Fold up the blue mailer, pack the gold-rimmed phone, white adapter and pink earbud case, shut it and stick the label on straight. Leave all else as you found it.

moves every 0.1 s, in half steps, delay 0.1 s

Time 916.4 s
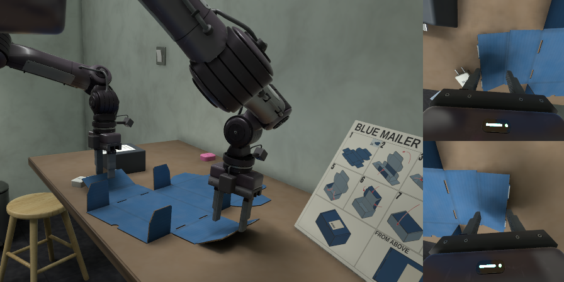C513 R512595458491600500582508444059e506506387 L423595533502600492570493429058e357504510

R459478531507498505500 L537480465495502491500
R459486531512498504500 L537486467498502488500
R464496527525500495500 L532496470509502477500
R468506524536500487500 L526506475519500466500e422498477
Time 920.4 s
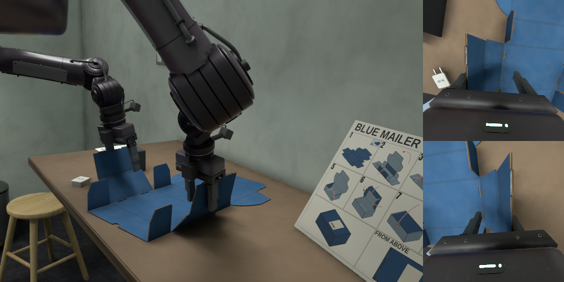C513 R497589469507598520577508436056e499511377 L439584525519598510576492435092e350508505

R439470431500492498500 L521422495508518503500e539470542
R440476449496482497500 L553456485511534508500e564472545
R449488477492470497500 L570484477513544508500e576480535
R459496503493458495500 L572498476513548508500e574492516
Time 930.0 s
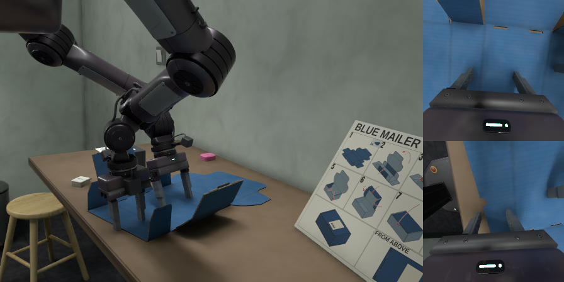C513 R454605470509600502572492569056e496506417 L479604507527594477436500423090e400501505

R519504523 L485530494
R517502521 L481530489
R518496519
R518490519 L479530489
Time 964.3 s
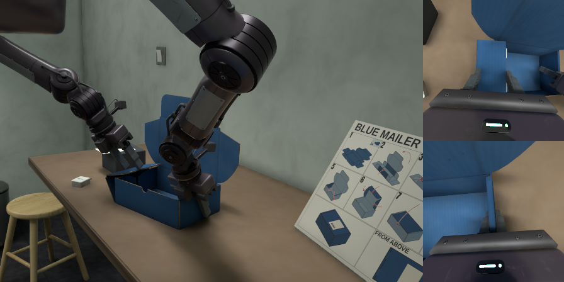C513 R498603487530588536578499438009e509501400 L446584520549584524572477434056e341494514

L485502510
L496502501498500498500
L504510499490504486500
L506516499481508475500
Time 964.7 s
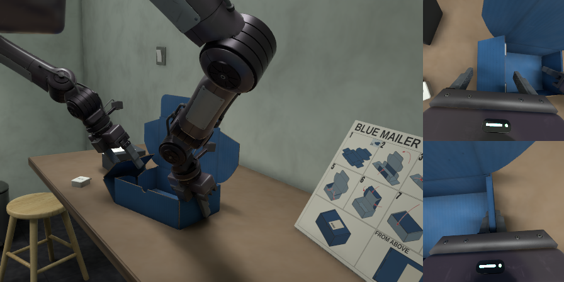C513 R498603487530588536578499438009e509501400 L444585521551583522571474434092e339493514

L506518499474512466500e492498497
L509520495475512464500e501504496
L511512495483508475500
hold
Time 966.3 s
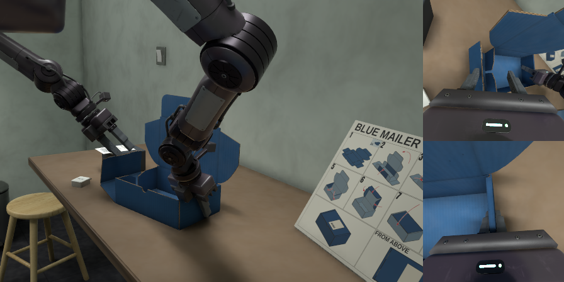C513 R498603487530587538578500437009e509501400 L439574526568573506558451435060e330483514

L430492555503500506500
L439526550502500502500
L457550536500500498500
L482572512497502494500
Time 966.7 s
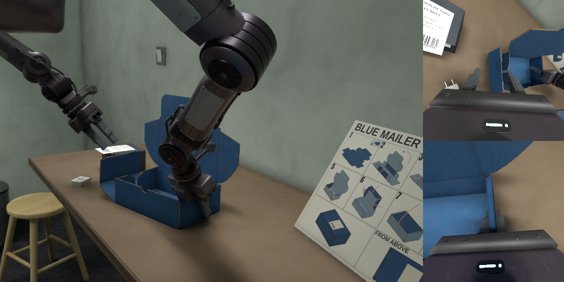C513 R498603488530587538578500438009e509501400 L425575537566575508560454435060e323474514

L503580496493502491500
L510574489493502493500e536554499
L510558489497502494500e533542498
L507530493499502496500
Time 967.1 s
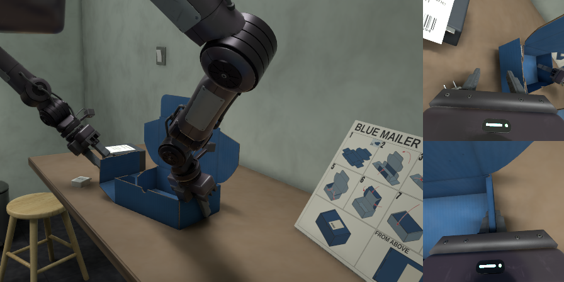C513 R498603488530587538578500438009e509501400 L426591537570571503556448436060e329484513

hold
hold
hold
L503508490500498500500
L510514483498496498500
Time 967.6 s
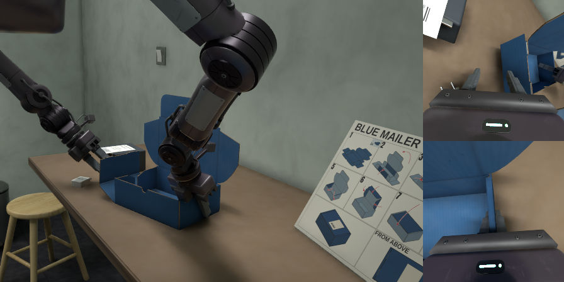C513 R498603488530587538578500438009e509501400 L426593537571570503555446436060e331487513

L521504477493500491500
L532488472488504482500
L537482469487506480500
L539480467487508480500
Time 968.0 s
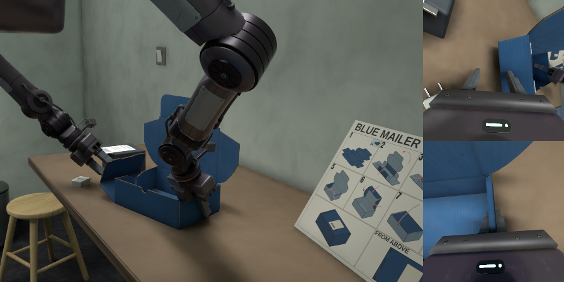C513 R498603488530587538578500438009e509501400 L430594533576565499551439439060e332490511

R495512493 L541482467490506485500
L541486465495502491500
L541490465
L539494465502500502500
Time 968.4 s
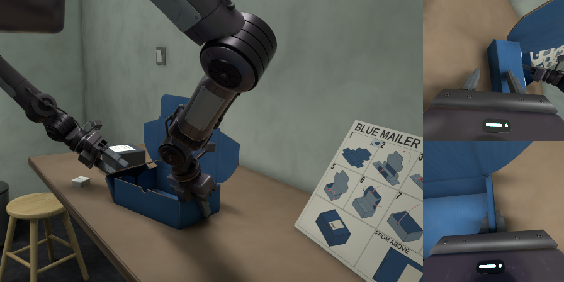C513 R498603488530587538578500438009e509501400 L439590526583555492541429442060e335494510

L534496470505500509500
L528496476508498513500
L528498476510496515500
L525498477512494518500e517504506
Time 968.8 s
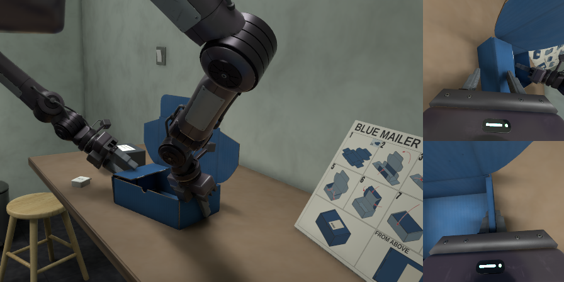C513 R498603488530587538578500438009e509501400 L446589520580559494545433441060e337495510

L520498485517492523500e519502509
L517498490521492527500e521504509
L517498492522490531500
L517500496524488534500
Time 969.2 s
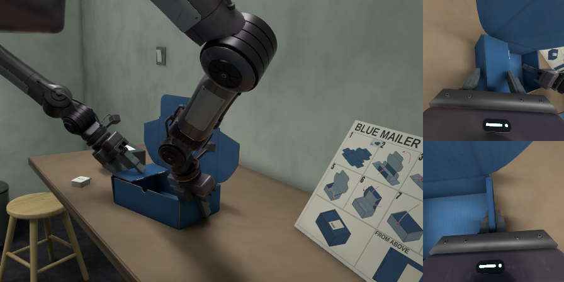C513 R498603488530587538578500438009e509501400 L451589517569572506558449436060e340496512

L514504500527488536500
L512508502529488536500
L511512506527488536500
L509514507526488534500
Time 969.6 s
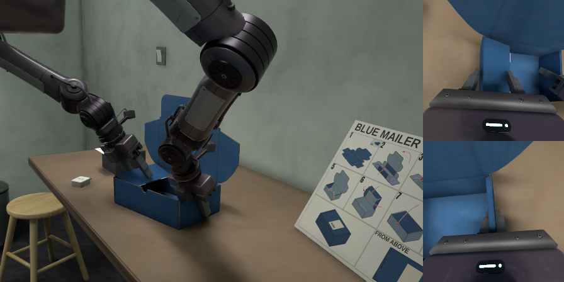C513 R498603487530587538578500437009e509501400 L454590516547584527574480435060e350501512

L506508503515494520500
L502502500505498507500
hold
hold
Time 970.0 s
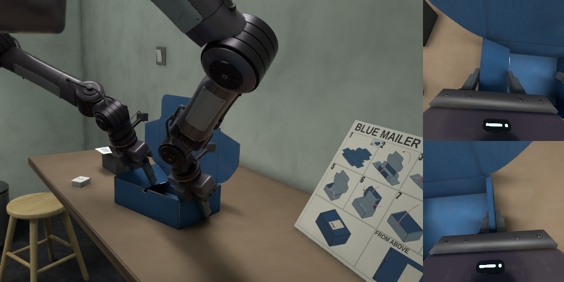C513 R498603487530587538578500437009e509501400 L455592517531587539579500438060e358505510

hold
hold
L494506511500500500460
L489510523502502500460e499490508
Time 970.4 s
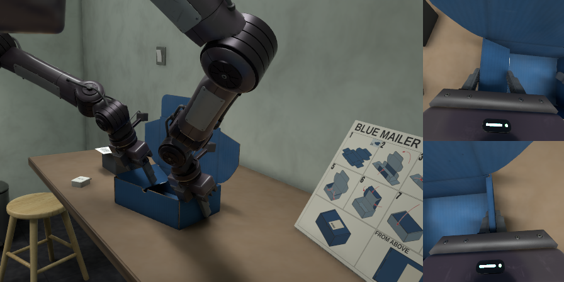C513 R498603487530587538578500437009e509501400 L455592518531587539579500438060e358505510

L486512526502502500460e499488510
L486514528
L484518528
L482526526505496505460
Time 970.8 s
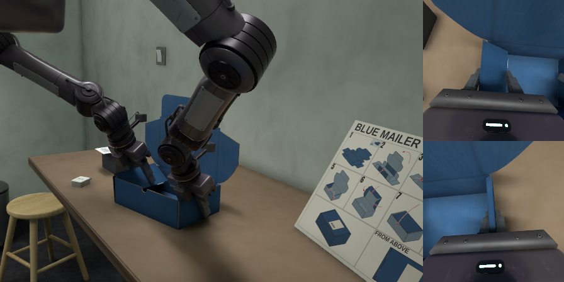C513 R498603488531587538577501437010e508501400 L454594521533587537577498437043e357503511

R499516494 L492518511504498503478
R499518494 L495512505
R499520492 L495516505
R501522490 L495522505
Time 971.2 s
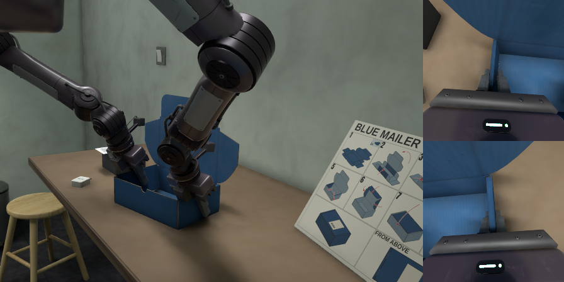C513 R498603488531587538578500437009e508501400 L452596523532586539578499437016e358503511

L493528505
L491530507
L489526509
L489522509
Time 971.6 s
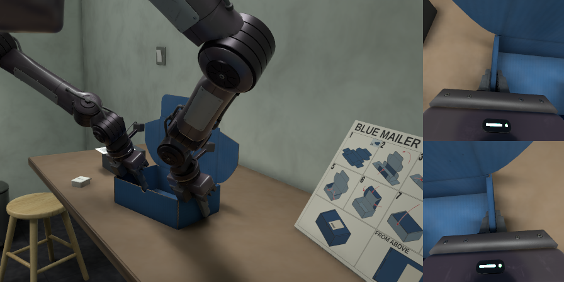C513 R498603488531587538578501437009e508501400 L452601524532586539578499437014e359505510

L489524507
L489530505
L489534505
L489530505
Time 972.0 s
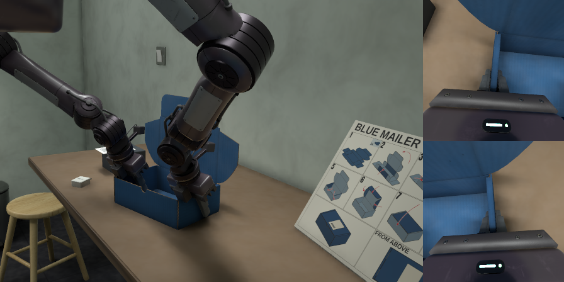C513 R498603488531587538578501437009e508501400 L452603524531587538578499438013e360505510

R500502502500500500500 L502500502500500500500
hold
hold
R500500500
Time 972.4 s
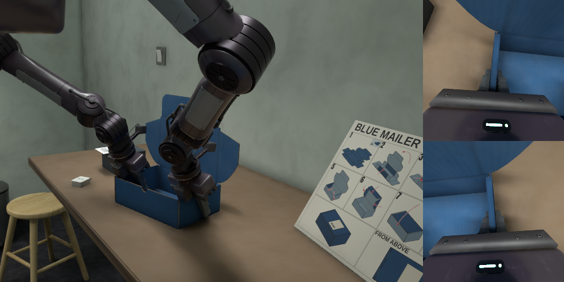C513 R498603488530588537577500437009e508502400 L453602524530588537578499438013e360506509

hold
R501506496505498497500 L494516499504500499497
R503514492507498493500 L488538500506500497496
R506518489507498493500 L484550502506500499500
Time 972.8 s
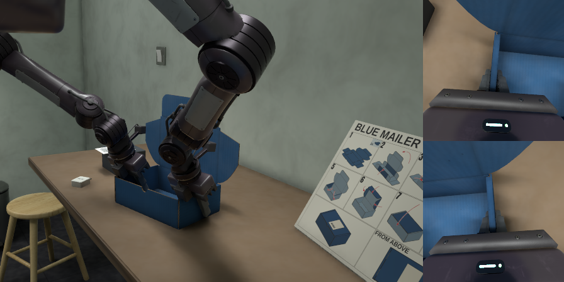C513 R498603488530587538577500437010e508501400 L453602524532587538578499438014e360506509

L482550502506500499509
L482550502506502499490
L482550502506502499493
hold
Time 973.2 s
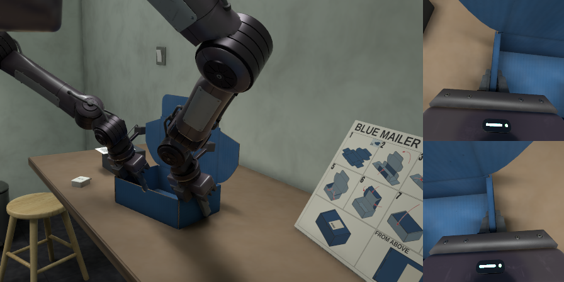C513 R498603488531587539577501437009e508501401 L453603524532587538578499438013e361506509

hold
L484548502508500499509
R504520486 L484548502508502497490
hold
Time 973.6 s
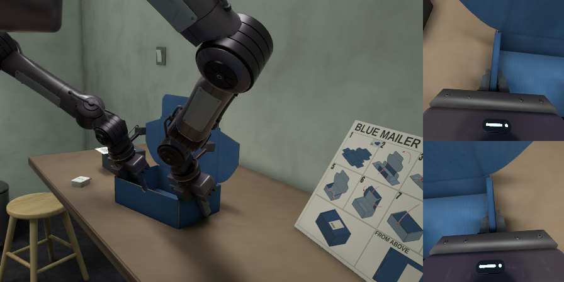C513 R498603488531587539577501437009e508502400 L453603524531587537578499438013e361506509

L484548502508500497509
L484548502508502497490
L484548502508502497493
hold
hold
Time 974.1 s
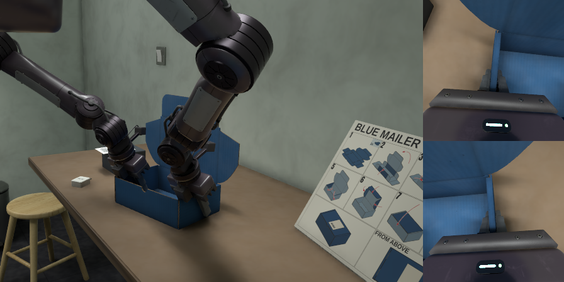C513 R498603488531587539577501437009e508502400 L453603524531587537579499438012e361506509

L484548502508502497500
hold
hold
R502520488 L488538500
R499520490 L490530501
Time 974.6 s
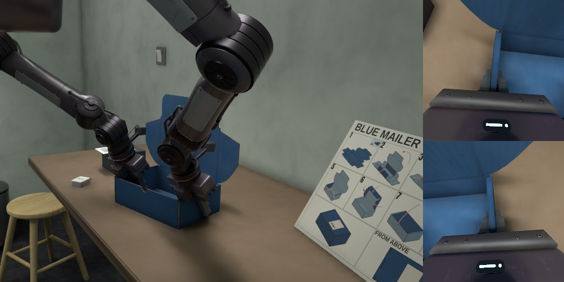C513 R498603488531587539577501437009e508502400 L452603524531587538579499438011e361506509

R497520492 L492522499
L494514497
R497518492 L494510497
L497508495
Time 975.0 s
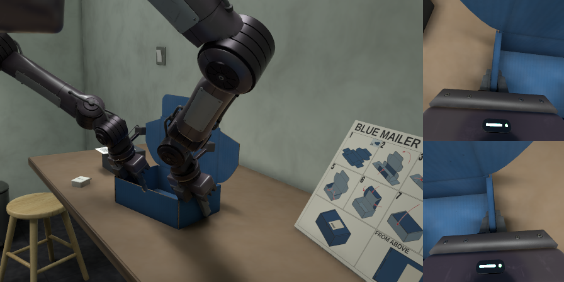C513 R498603488531587539577500437009e508502400 L452603524530588538579499438010e360506509

Le505494505
hold
hold
hold
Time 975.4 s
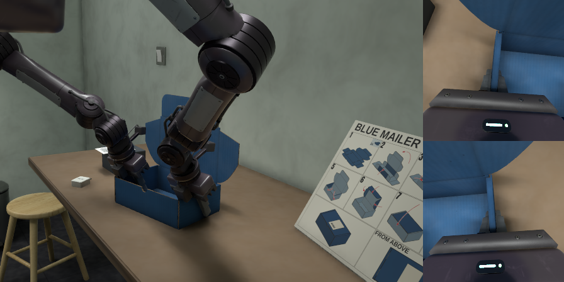C513 R498603488531587539578500437009e508501400 L452603524530588538578500438009e360506509

L492510501507502495510
L487510504507502495505
hold
L487512504
L487518504
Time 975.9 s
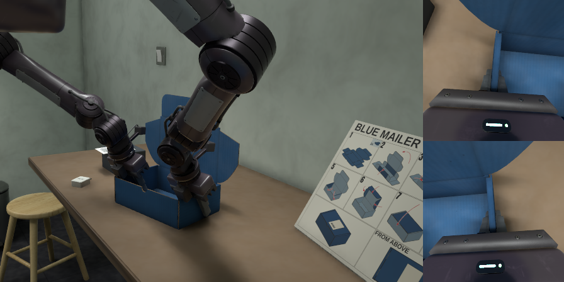C513 R498603488531587539578500437009e508501400 L452603524530587538578500438009e360505510

L485526504
L486534502
L484540502
L482542502
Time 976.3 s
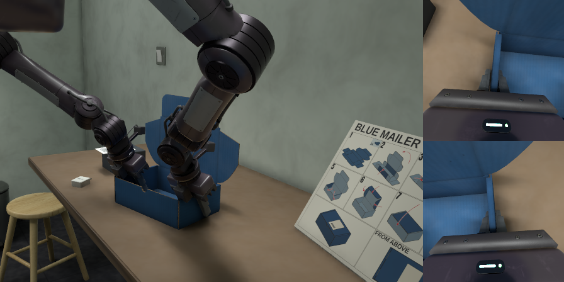C513 R498603488531587539578500437009e508501400 L452603525531587539578499438014e360505509

L481544504
L481546504
L481546504
hold
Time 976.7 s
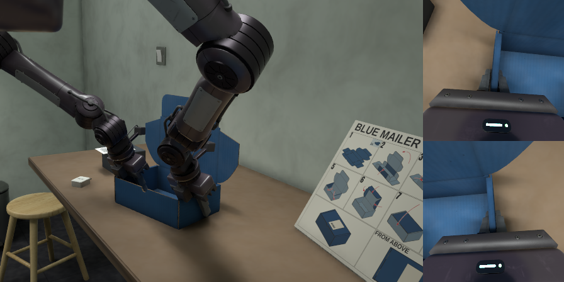C513 R498603488531587539578500437009e508501401 L452603524531587538578499438014e360506509

L483546504
hold
hold
hold
